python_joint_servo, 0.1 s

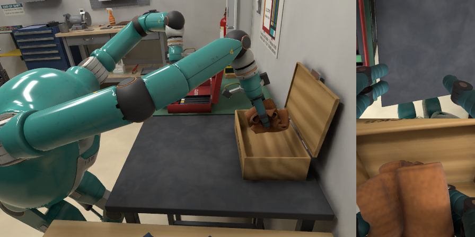R joints 132 30 -77 45 84 -86 -43, 721 -28 978, 38 -2 -93, 5 100 -1, 27, tips 0 -27 145, 12 17 147, -12 17 147. L joints 144 88 -91 114 -54 81 -36, 445 184 1003, 0 -30 -95, -2 -95 30, 65, tips 0 42 145, 12 -41 147, -12 -41 146. Torso joints 351. Base. Camera 562 -646 1343, -13 86 -50, 99 10 -9
right.servo_j([2.309, 0.524, -1.350, 0.792, 1.459, -1.493, -0.751])
right.gripper.move(0.027)
right.move_thumb(0.000, -0.027, 0.145)
right.move_index(0.012, 0.017, 0.147)
right.move_middle(-0.012, 0.017, 0.147)
left.servo_j([2.508, 1.540, -1.590, 1.983, -0.938, 1.406, -0.630])
left.gripper.move(0.065)
left.move_thumb(0.000, 0.042, 0.145)
left.move_index(0.012, -0.041, 0.147)
left.move_middle(-0.012, -0.041, 0.146)
torso.move(0.351)
base.move(0.000, 0.000, 0.000)

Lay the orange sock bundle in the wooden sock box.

right.servo_j([2.298, 0.507, -1.352, 0.761, 1.447, -1.471, -0.768])
right.gripper.move(0.025)
right.move_thumb(0.000, -0.026, 0.144)
right.move_index(0.012, 0.016, 0.147)
right.move_middle(-0.012, 0.016, 0.147)
left.servo_j([2.508, 1.540, -1.589, 1.984, -0.937, 1.406, -0.630])
left.gripper.move(0.066)
